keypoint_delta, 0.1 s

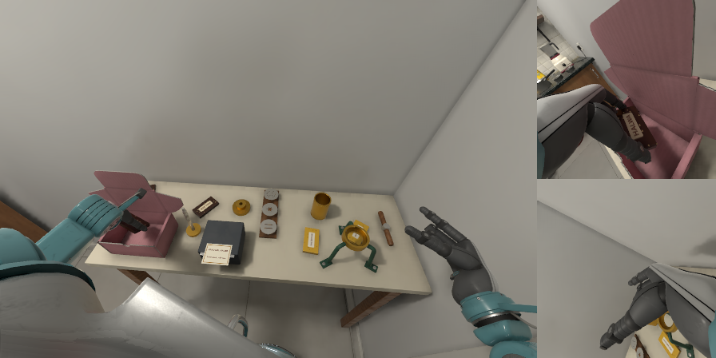R 289 351 221, -61 -13 78, 70 37 61, 72, tips 15 -12 123, 16 105 124, 6 44 74. L -416 554 347, 11 97 22, 89 0 -45, 61, tips 16 5 125, 15 -97 126, 6 -45 63. Base. Camera 1469, 0 73 69, 100 0 0

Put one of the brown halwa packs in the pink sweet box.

R500500500503502503497499498t500500500i500500500m500500500 L501535506487500507513500493t501486502i500510502m500500500
